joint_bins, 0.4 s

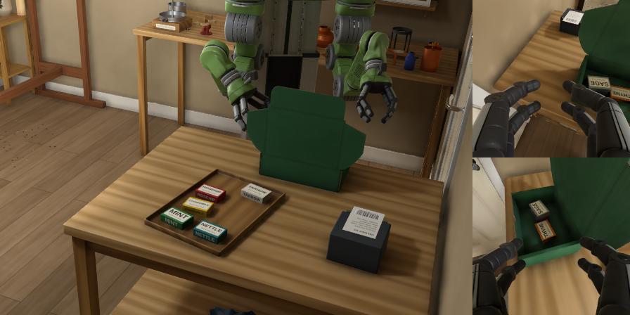R joints 26 -38 96 74 95 -131 91, 495 -196 127, 54 53 -65, 70 -71 0, 82, tips 18 -49 147, 18 49 147, -18 49 147, -18 -49 147. L joints -5 -35 90 89 42 -115 126, 539 141 163, 75 -13 -64, -17 -98 0, 31, tips 18 23 147, 18 -24 147, -18 -24 147, -18 24 147. Torso joints 558. Base. Camera 1992 -539 808, -87 16 -46, 15 99 5

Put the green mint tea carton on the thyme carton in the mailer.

145 146 117 125 89 157 132 167 128 128 128 128 128 128 128 128 128 128 128 128 128 127 128 129 128 128 128 63 128 128 128 128 128 128 128 128 128 128 128 128 129 128 128 128
